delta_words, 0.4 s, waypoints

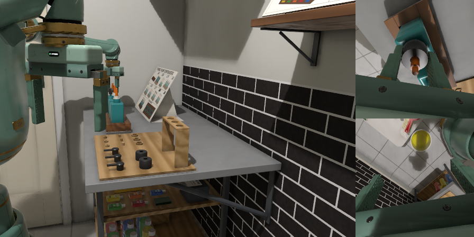R -179 118 459, -1 100 0, -96 0 29, 110. L -329 211 1457, 0 100 -1, 94 0 -35, 38. Base. Camera 375, 1 23 97, 100 -3 0

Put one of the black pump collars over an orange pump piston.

R right 0 L right 1 down 2 away 1 tipaway 1 cw 49 tipright 1 close 10 B500500500
